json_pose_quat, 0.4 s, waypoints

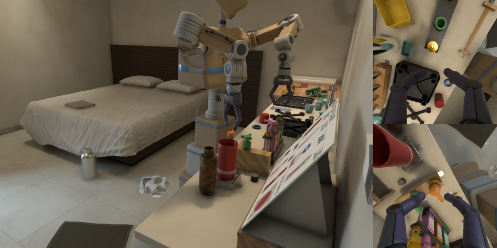R 325 -347 186, 0 1 -100, -92 40 1, 38, tips 0 -28 146, 0 27 146. L 361 63 213, 0 0 -100, -82 -57 0, 35, tips 0 26 146, 0 -26 146. Base. Camera 857 -1225 544, -63 70 -33, 74 67 1
{"right": {"position": [0.325, -0.347, 0.186], "rotation": [0.001, -0.547, 0.837, 0.004], "gripper": 0.038, "thumb": [0.000, -0.028, 0.146], "index": [0.000, 0.027, 0.146]}, "left": {"position": [0.361, 0.063, 0.213], "rotation": [0.001, 0.885, -0.466, 0.001], "gripper": 0.035, "thumb": [0.000, 0.026, 0.146], "index": [0.000, -0.026, 0.146]}, "base": [0.000, 0.000, 0.000]}

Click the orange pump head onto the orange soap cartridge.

{"right": {"position": [0.326, -0.346, 0.141], "rotation": [0.000, -0.547, 0.837, 0.000], "gripper": 0.039, "index": [0.000, 0.028, 0.146]}, "left": {"index": [0.000, -0.025, 0.146]}}
